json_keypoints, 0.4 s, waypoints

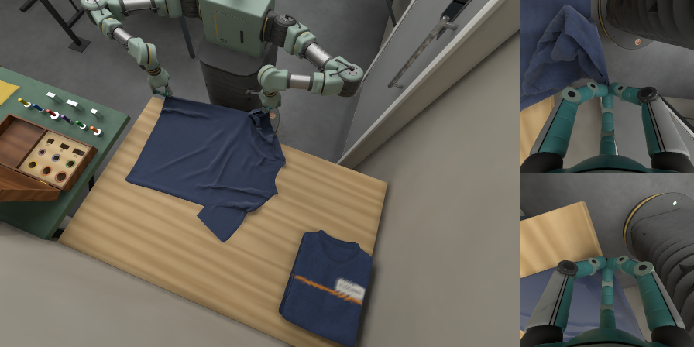R 379 -239 847, 0 0 -100, -71 71 0, 0, tips 0 -10 145, 6 4 143, -5 3 143. L 288 260 891, -19 1 -98, -70 -71 13, 0, tips 0 11 145, 6 -4 143, -5 -2 143. Base. Camera 922 414 1822, -32 -8 -94, -36 93 4
{"right": {"points": [378.8, -239.1, 966.8, 385.9, -245.6, 846.8, 371.7, -231.5, 846.8], "thumb": [0.0, -10.2, 144.8], "index": [5.8, 3.9, 143.0], "middle": [-5.5, 3.5, 143.3]}, "left": {"points": [310.7, 259.3, 1009.2, 281.4, 252.9, 892.6, 295.3, 267.0, 890.0], "thumb": [0.0, 10.8, 144.7], "index": [5.6, -4.0, 143.0], "middle": [-5.3, -2.1, 142.7]}, "base": [0.0, 0.0, 0.000]}

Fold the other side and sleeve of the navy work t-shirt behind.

{"right": {"points": [365.3, -254.8, 964.7, 374.1, -261.5, 844.8, 359.9, -247.3, 844.7], "thumb": [0.0, -3.8, 141.2], "index": [-1.1, -1.0, 138.7], "middle": [1.4, -0.4, 138.8]}, "left": {"points": [303.3, 243.1, 1002.3, 266.0, 235.8, 888.0, 280.1, 250.4, 884.3], "thumb": [0.0, 4.3, 141.2], "index": [-1.4, 0.2, 138.7], "middle": [1.6, 1.2, 138.6]}, "base": [0.2, 0.0, 0.000]}
